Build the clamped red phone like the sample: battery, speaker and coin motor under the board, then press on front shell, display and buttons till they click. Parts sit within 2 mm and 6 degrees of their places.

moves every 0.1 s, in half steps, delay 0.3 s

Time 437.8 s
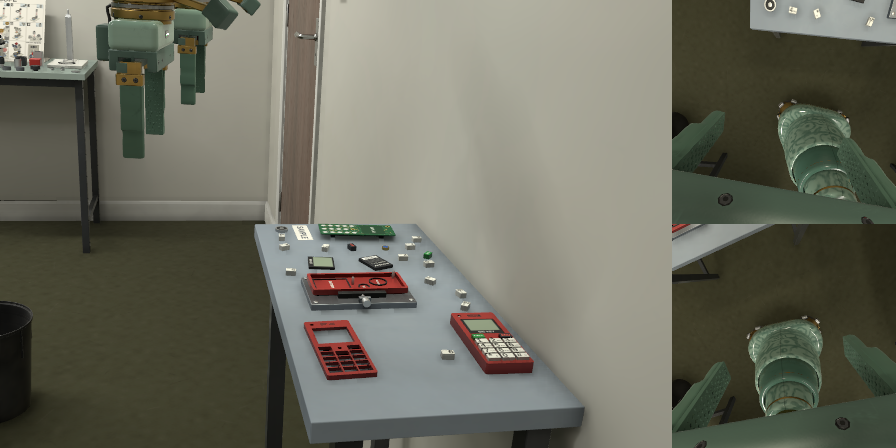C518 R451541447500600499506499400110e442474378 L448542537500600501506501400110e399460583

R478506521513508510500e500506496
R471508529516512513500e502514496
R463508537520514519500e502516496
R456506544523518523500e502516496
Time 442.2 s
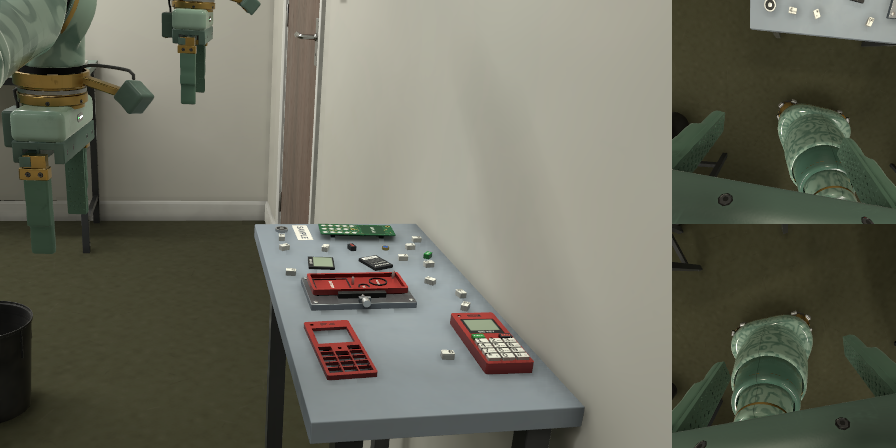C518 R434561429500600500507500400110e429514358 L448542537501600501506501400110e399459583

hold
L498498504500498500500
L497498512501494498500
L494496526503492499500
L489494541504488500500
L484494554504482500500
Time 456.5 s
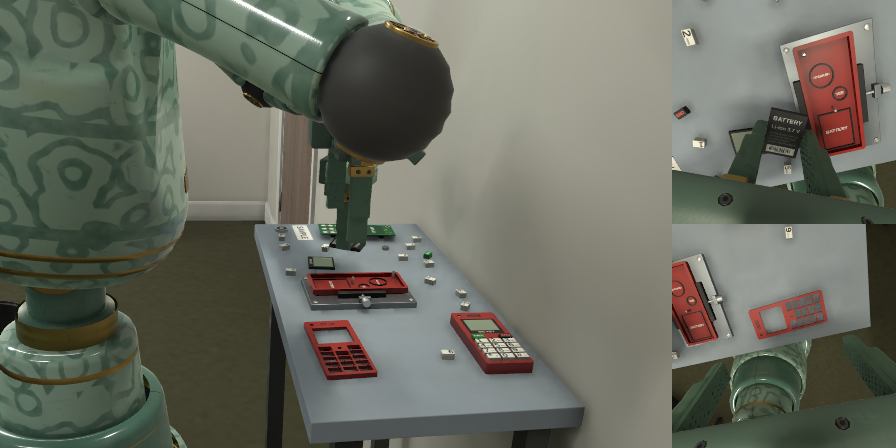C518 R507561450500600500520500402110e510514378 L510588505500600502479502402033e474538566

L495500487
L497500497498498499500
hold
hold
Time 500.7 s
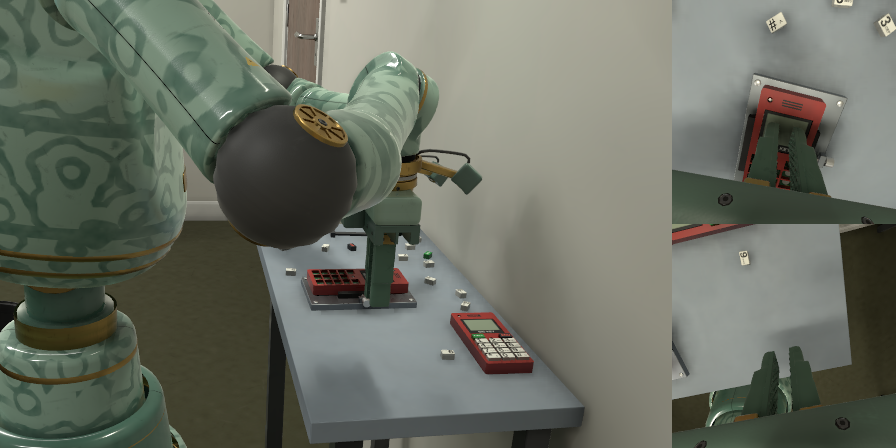C518 R517578436500600500520500402012e495527368 L521594496500600501524501403012e477541551

R504500465 L522484567502498490500
R505502478 L533488598504498486500
R503502488 L538490613504498486500e468494567
L536494612504498486500
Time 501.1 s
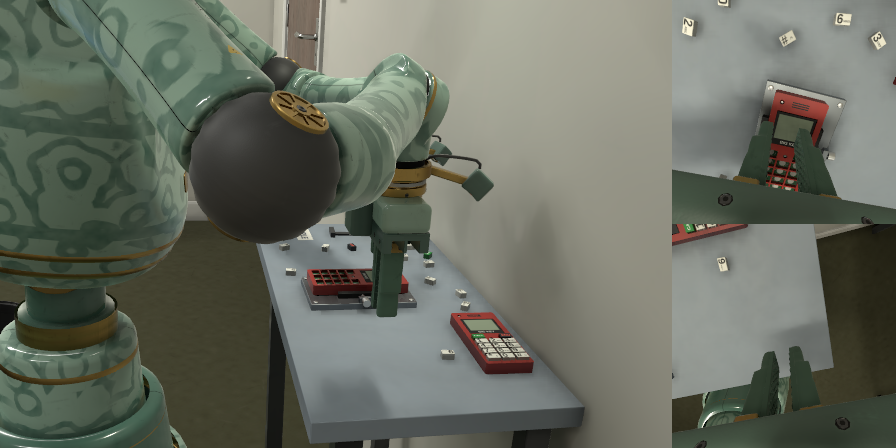C518 R518578429500600500520500402012e492525362 L523588501502600501524501403022e478539555

L537502610506498485500
L537508610504498484500
L536514612504498484500
L535516608504498484500
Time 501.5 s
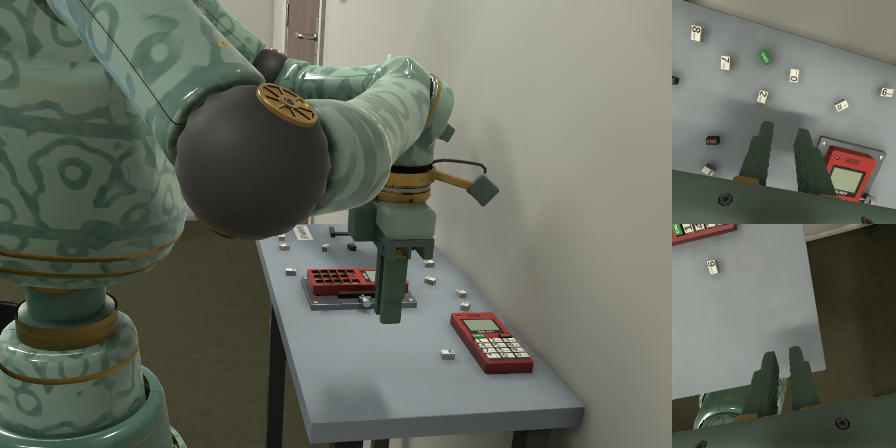C518 R519578426500600500520500402012e490523360 L531586525513599504525501403022e472537569

L528514585503498488500
R500500500 L518510557503500493500
L508506527
L501502507501500498500
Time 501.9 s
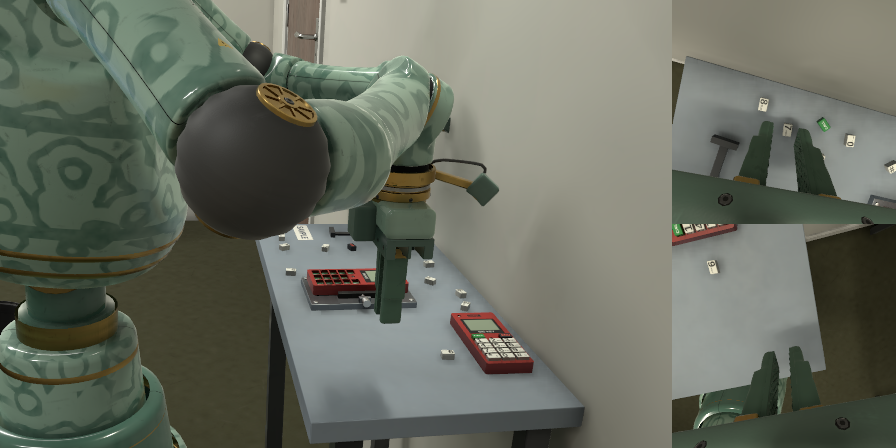C518 R519578426500600500520500402012e490523360 L538589549524597507527501404022e464535580

hold
L499498497
hold
hold
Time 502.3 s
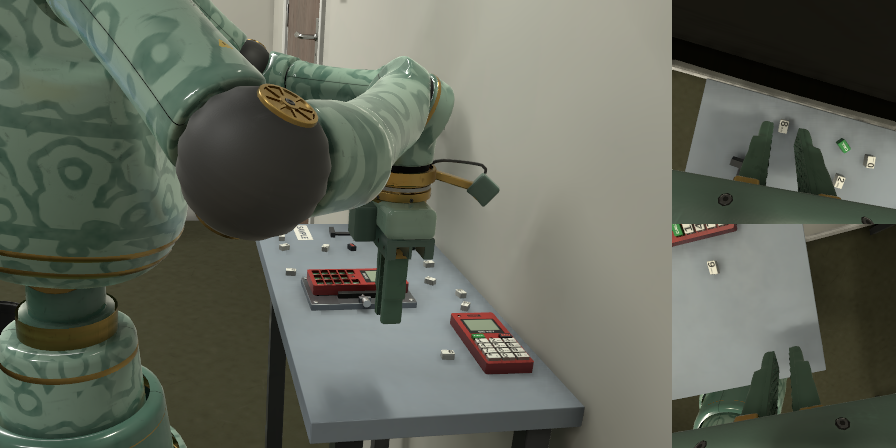C518 R519578426500600500520500402012e490523360 L540590554526596508527501404022e462535582

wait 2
L500520500
L502540501
L502540501
L500528500
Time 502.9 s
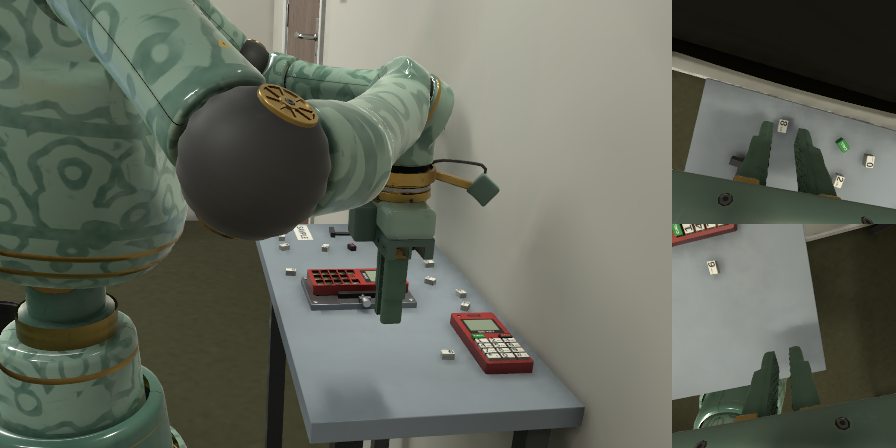C518 R519578426500600500520500402012e490523360 L540590554526596508527501404022e462535582

L498516499
L498508499
hold
hold
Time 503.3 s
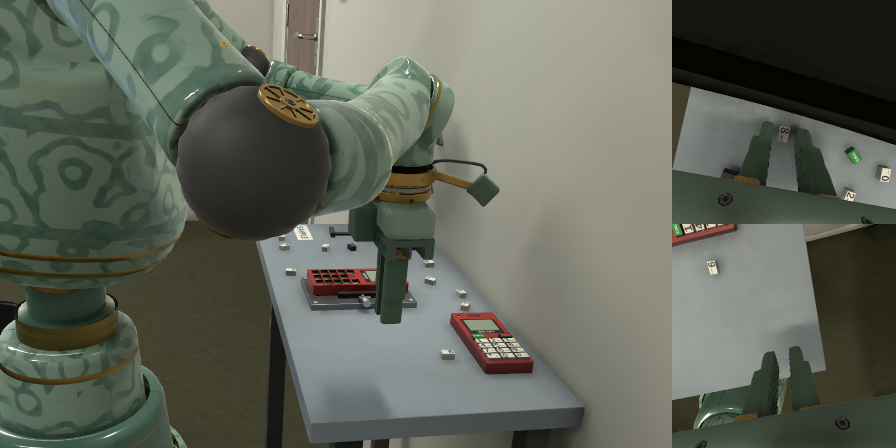C518 R519578426500600500520500402012e490523360 L541597554526596508527501404022e461537580

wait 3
L500498500500500500493
hold
L500500500500500500493
hold
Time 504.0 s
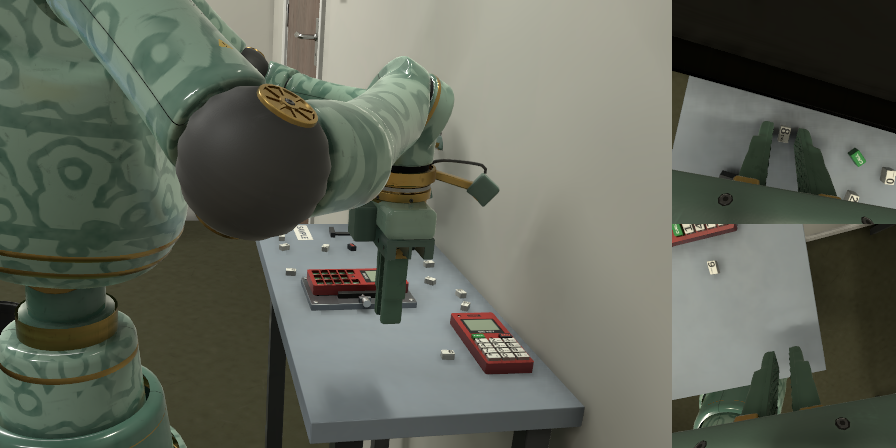C518 R519578426500600500520500402012e490523360 L540599554526596508527501404022e461538580

L498498499500500500496
L498498499
hold
hold
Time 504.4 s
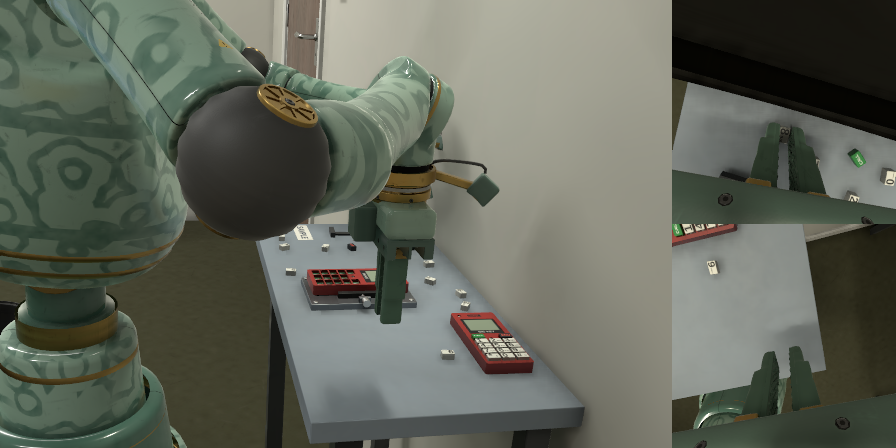C518 R519578426500600500520500402012e490523360 L541599554526596508527501404010e461538580

L500490500500500500497
L500470500
L496458498502506501500
L492458492507518503500
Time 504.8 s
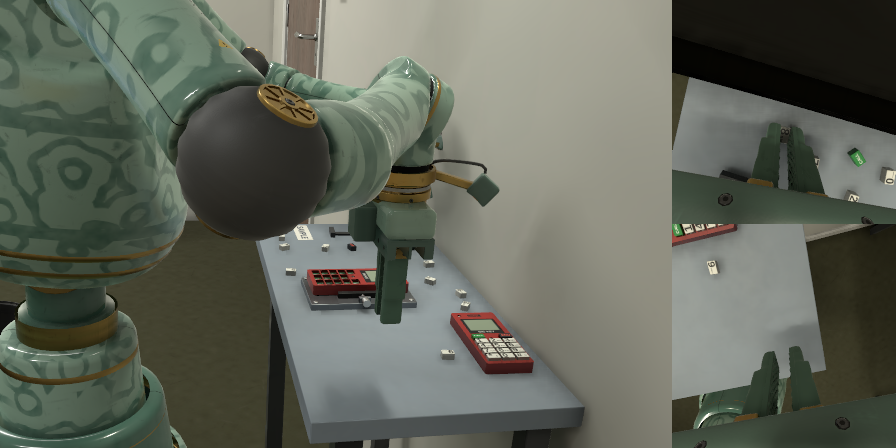C518 R519578426500600500520500402012e490523360 L540598554526596508527501404009e461538580

L487468479515544506500
L479482463523576512500
L473488454528596516500
L471492451527602518500
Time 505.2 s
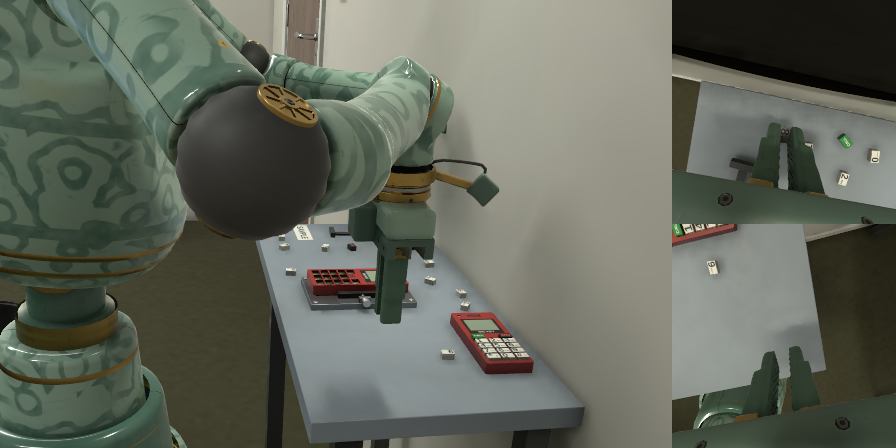C518 R519578426500600500520500402012e490523360 L539590553526596509516505401009e462535582

L470492453527602520500
L470494453527602520500
L472494452524602521500
L471494451521602522500
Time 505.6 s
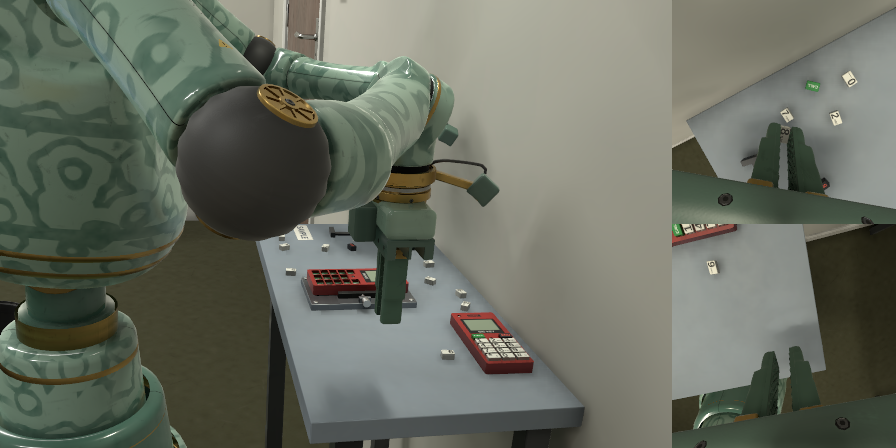C518 R519578426500600500520500402012e490523360 L535588544521597511455520413009e466533581

L471496451521602522500
L470496453519604523500
L470496453518604525500
L470498453518602525500e522502468
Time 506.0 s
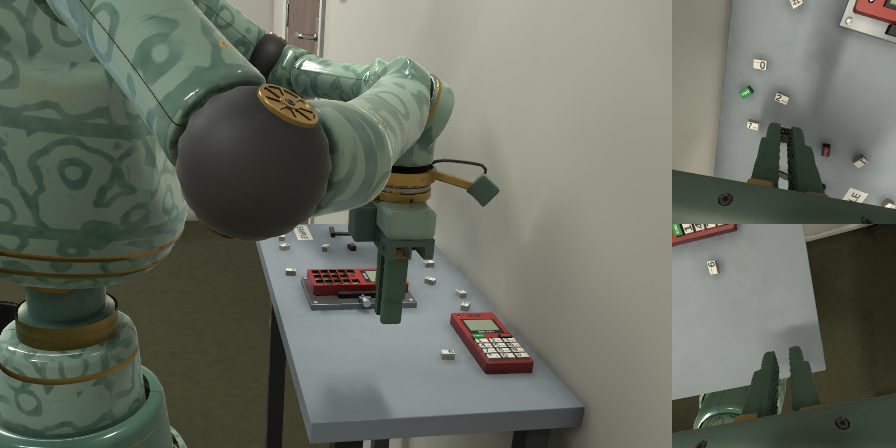C518 R519578426500600500520500402012e490523360 L527587532515598515403517485009e471531577

L471500451515602526500e521506465
L471500451513604527500e521504465
L470500453513604527500e521504465
L470502453510602528500e518504462
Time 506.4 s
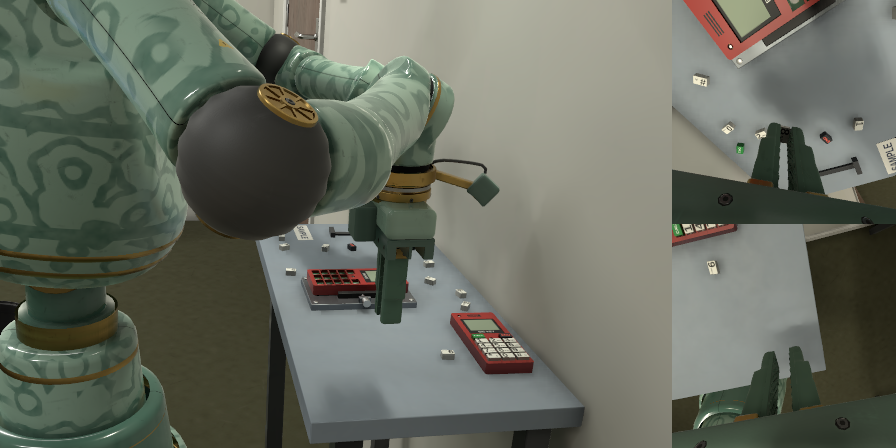C518 R519578426500600500520500402012e490523360 L521587521509598519420496560009e476531571

L471504451509602530500e517506459
L472502452507602529500e513508458
L470504453505602530500e511512457
L470504453504602532500e508512454
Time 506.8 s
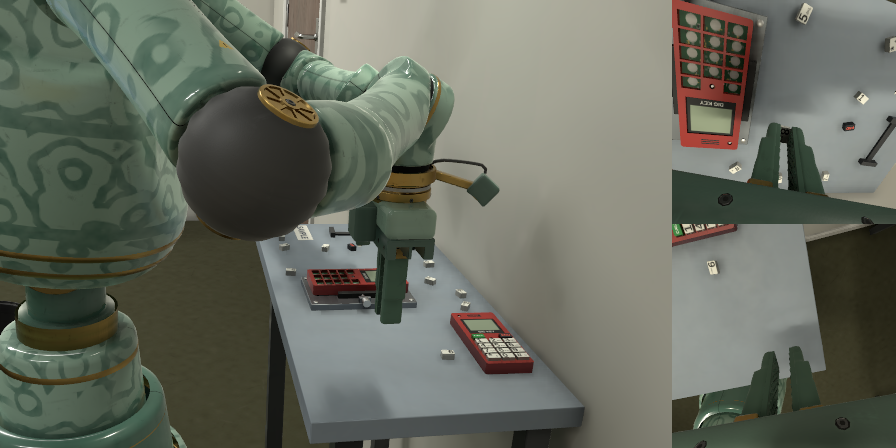C518 R519578426500600500520500402012e490523360 L515587511504597522489478597009e480532563

L470506453503602534500e505514450
L471504451501602533500e502516449
L474504459501588529500
L482504471500564522500
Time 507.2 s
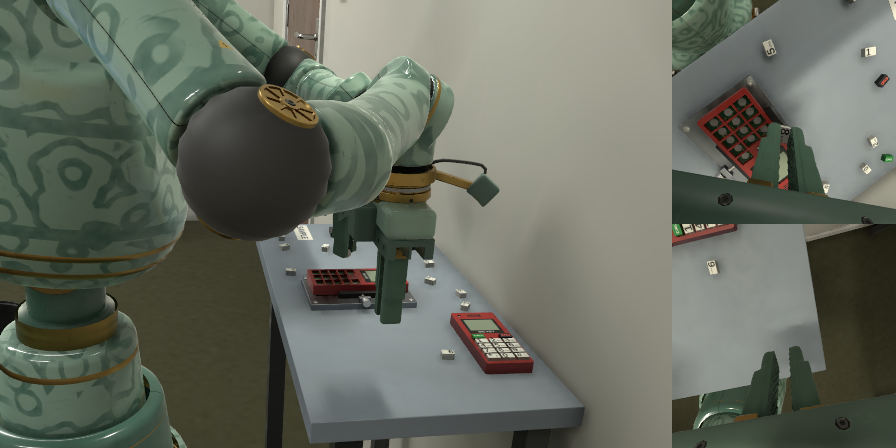C518 R519578426500600500520500402012e490523360 L509588501499597525557480580009e483534554

L490502483499538513500e504500484
L494500493498516506500
hold
hold
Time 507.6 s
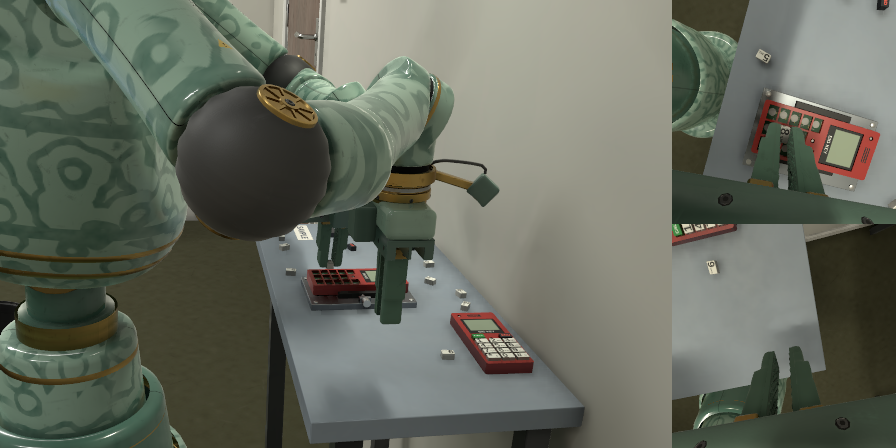C518 R519578426500600500520500402012e490523360 L504590492494596528597499525009e483536544

hold
hold
L500506500
L500512500
L500512500
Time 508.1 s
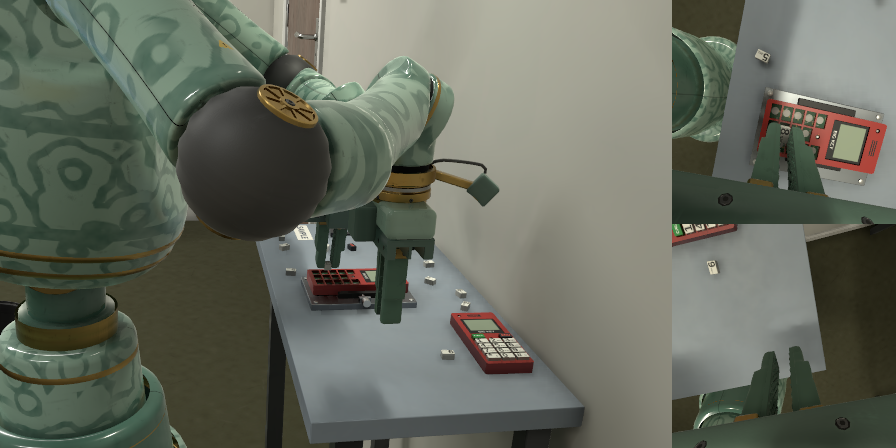C518 R519578426500600500520500402012e490523360 L504590492494596528598500521009e484536544

L500512500
L500510500
L500510500
hold
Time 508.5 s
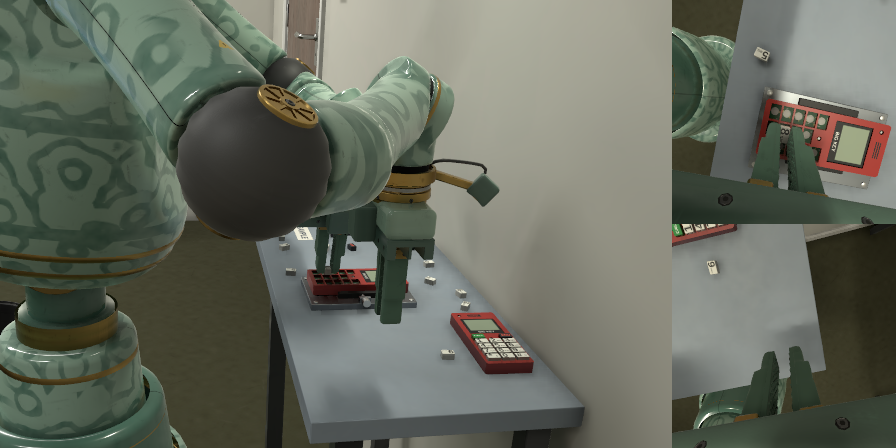C518 R519578426500600500520500402012e490523360 L504592492494596528598500522009e483538543

hold
hold
L499504502
L499502502
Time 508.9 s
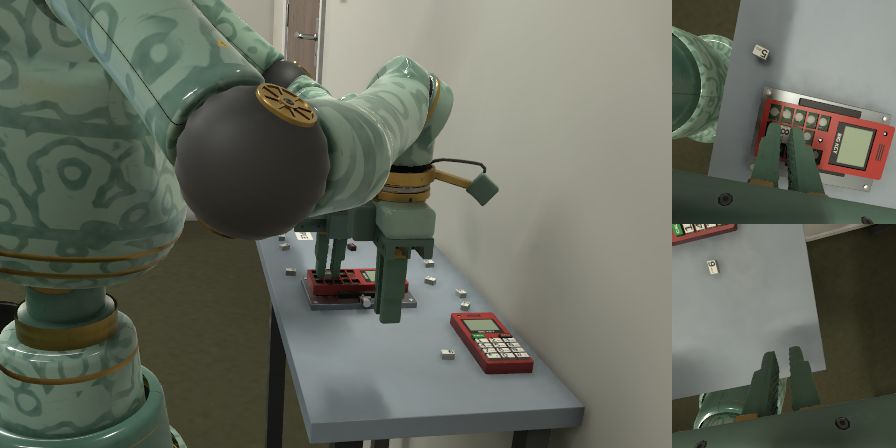C518 R519578426500600500520500402012e490523360 L504593492494596528598500522009e482539543

hold
hold
L498500499
L498502499
hold
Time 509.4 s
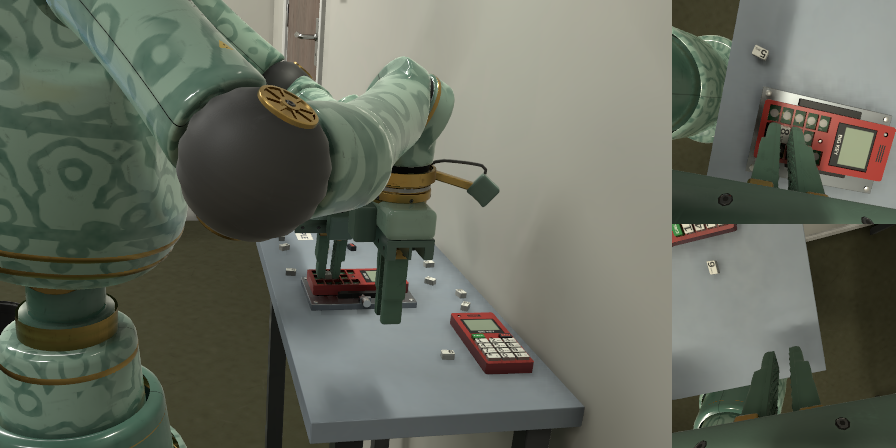C518 R519578426500600500520500402012e490524360 L504593492494596528598500522009e482539543

hold
hold
L500500500500500500506
hold
hold
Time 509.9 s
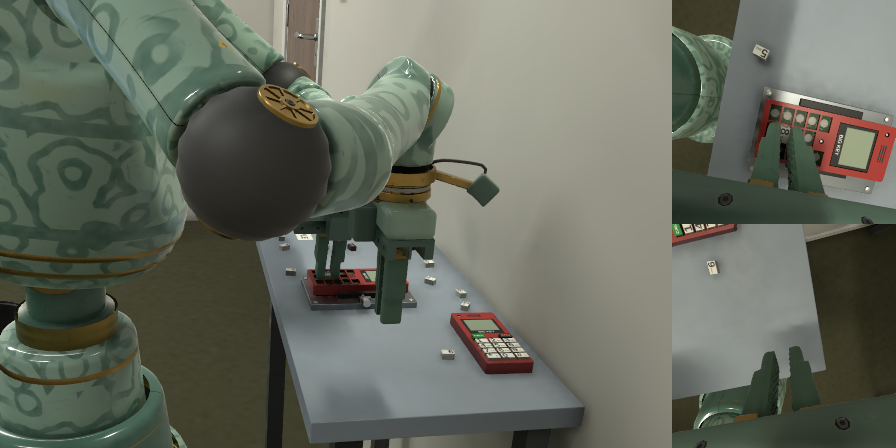C518 R519578426500600500520500402012e490523360 L504594492494596528598500522009e482539543

hold
L500494500
L498484499
L504484502484498498500
L516492502456496491500
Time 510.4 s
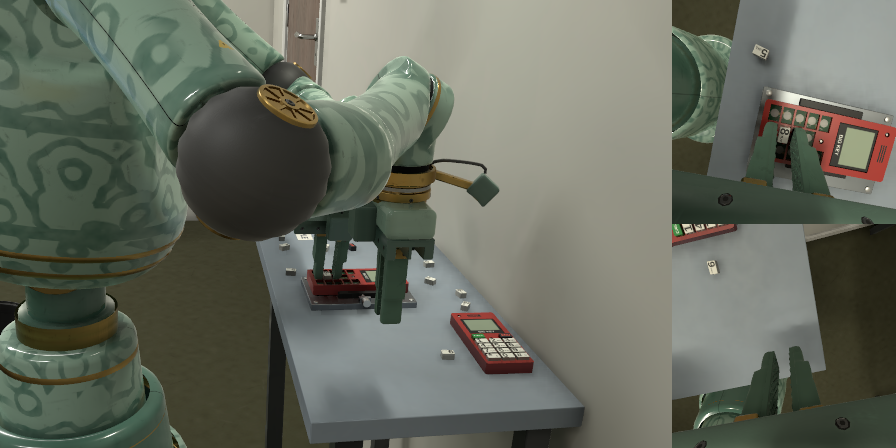C518 R519578426500600500520500402012e490523360 L504594492494596528598500522015e482539543

L519504506453498489500
L512514507475500492500
L504520502493500497500
L499522497
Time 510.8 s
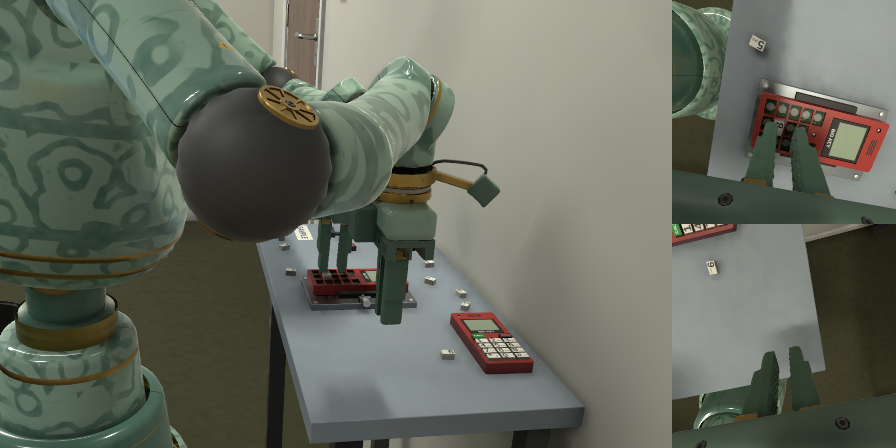C518 R519578426500600500520500402012e490523360 L506591492497600508597501523015e478542550

L499524497e486514492
Le487514490
hold
hold
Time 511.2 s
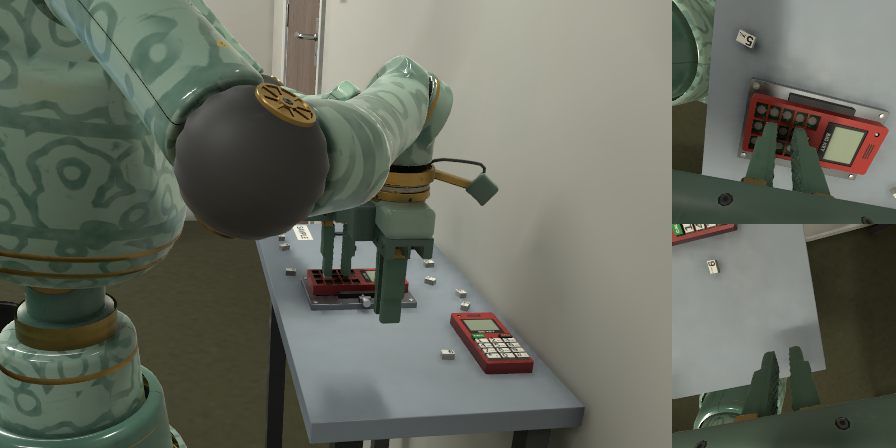C518 R519578427500600500520500402012e490523360 L507594493500600501597500523015e472546554

hold
L498492499
R503500503500500500515 L498460504
R511498520499506497500 L498422516500494500500
R523500544498514495500 L490408539500488500500
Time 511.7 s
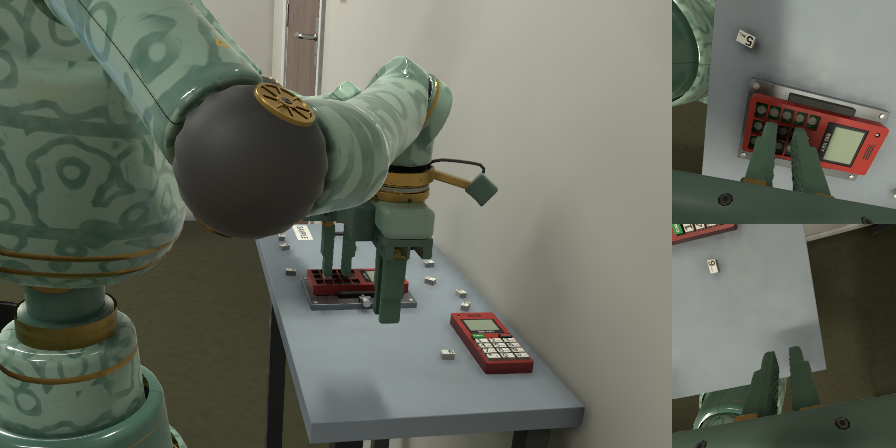C518 R519578427500600500520500402012e490523360 L507594493499600501597500523015e471546553

R538504574495524491500 L483434577500476500500
R553506598496530488500 L477468612500466500500
R557508608498534484500e553532608 L473488627499460502500e434480607
R557512608498534484500e543528615 L471496629499458502500e417484600
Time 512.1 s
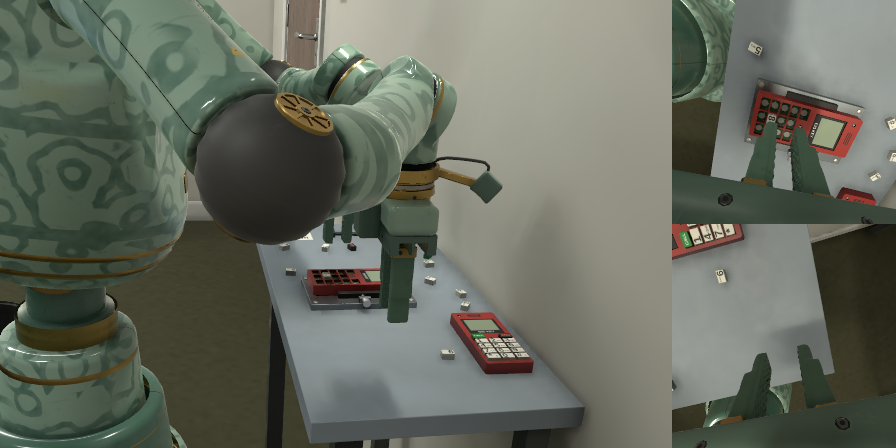C518 R522578431502600499515499401027e494525365 L506580496500600501596500527015e477539560

R556520605498534484500e533524618 L471506627500458500500
R558524606499534482500 L474514621500460500500
R557530608501534481500 L478514595501470503500
R555532603503532482500 L486510566502480501500
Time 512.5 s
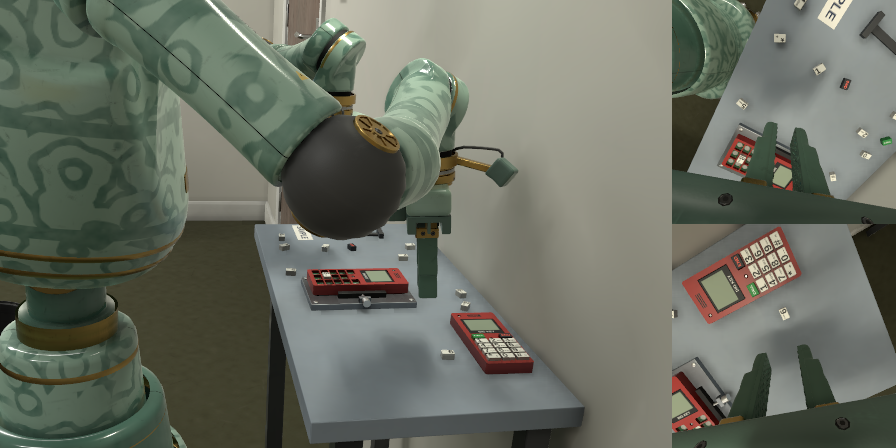C518 R534581453511599494491495401027e505532388 L500575522500600500585500553015e464533582

R541528578502524486500 L493504532
R528518553502516490500 L496500509500496500500
R515508526
hold
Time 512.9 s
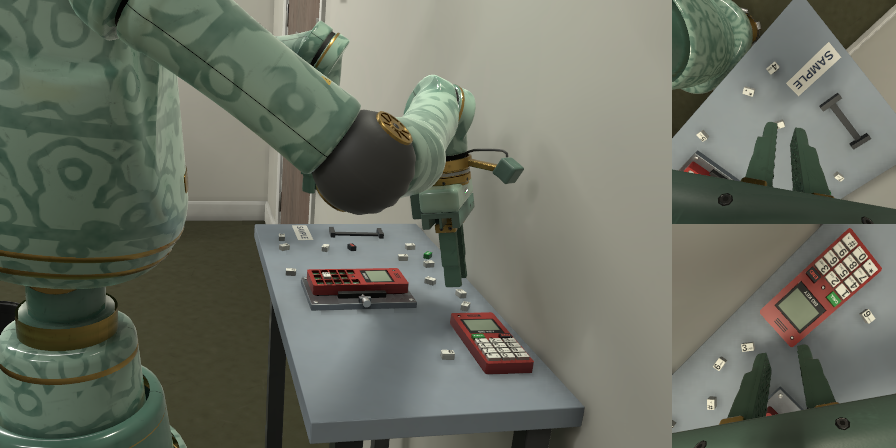C518 R547587476521597490465498406027e509535415 L496578543500600500570500571015e447529595

R498500499501500498500
L501500498
hold
R500500500
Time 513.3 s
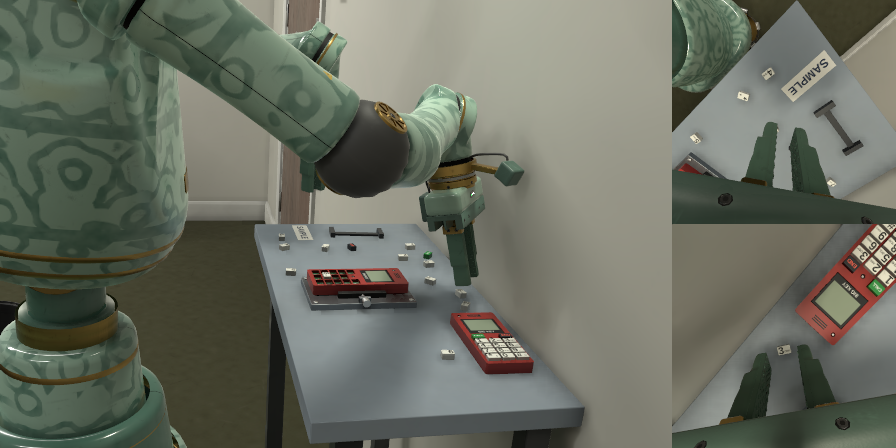C518 R551589483524596488458499409027e509534424 L495578544500600500569500573015e446528596

hold
hold
R502520501
R504540500
R502540501
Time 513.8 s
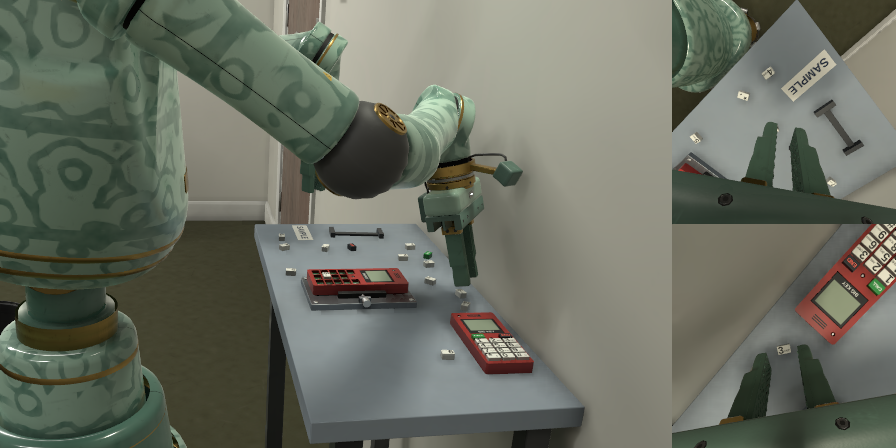C518 R551589483525596489458500409027e508534424 L496578544500600500569500573015e446528596

R500530500
R498518499
hold
R500500500
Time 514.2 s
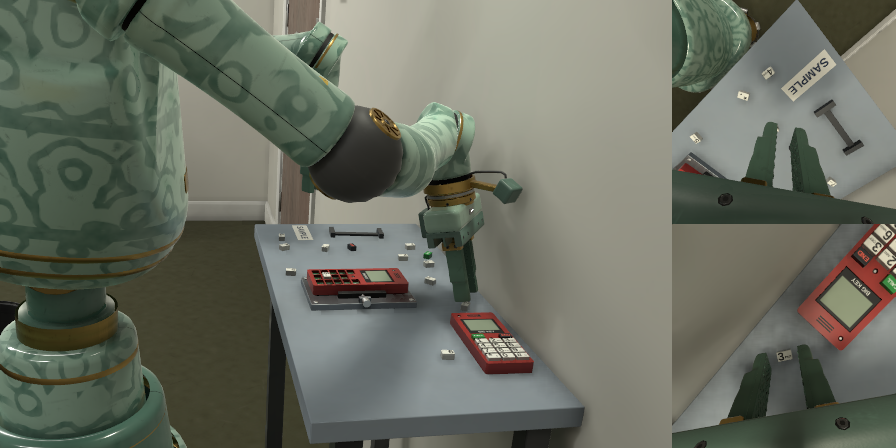C518 R552596484525596488458500409027e507536425 L496578544500600500569500573015e446528596

hold
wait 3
R500500500500500500493
hold
R498498499500500500493
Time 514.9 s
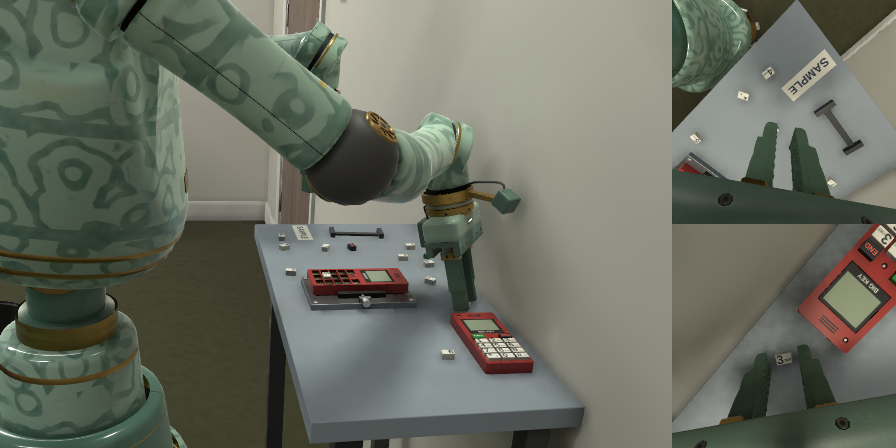C518 R552598484525596489458500409027e506537425 L496578544500600500569500573015e446528596

R498498499
R500500500500500500494
hold
R500488500
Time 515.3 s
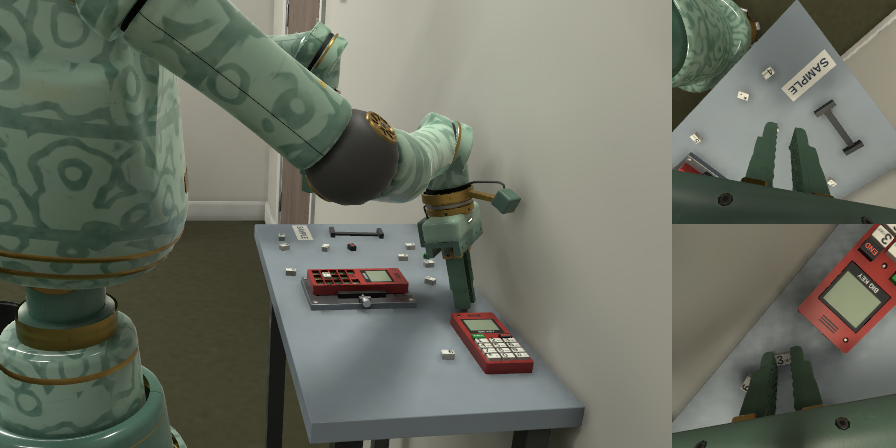C518 R552598483525596489458500409015e506537426 L496578544500600500569500573015e446528596

R498470499
R489456500500496500500
R474452500500490500500
R443458502500474500500
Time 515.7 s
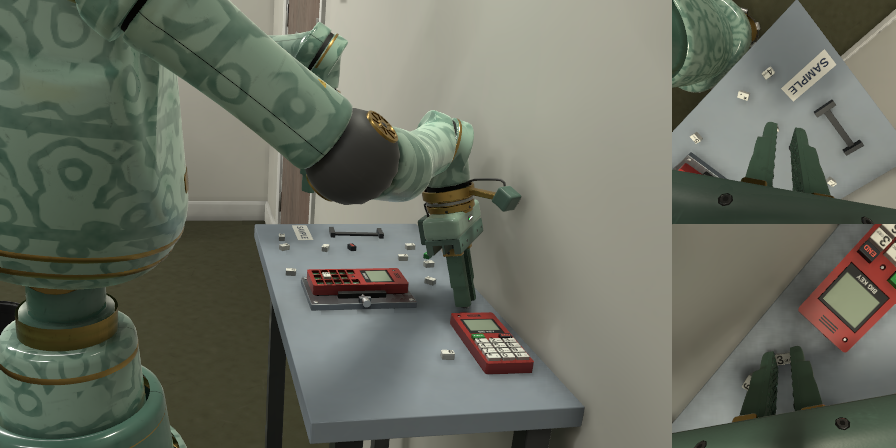C518 R552597484525596489458500409014e507536425 L496578544500600500569500573015e446528596

R397472507501454503500e492512456
R369486508499444502500
R361500507499440502500
R376510507499446502500
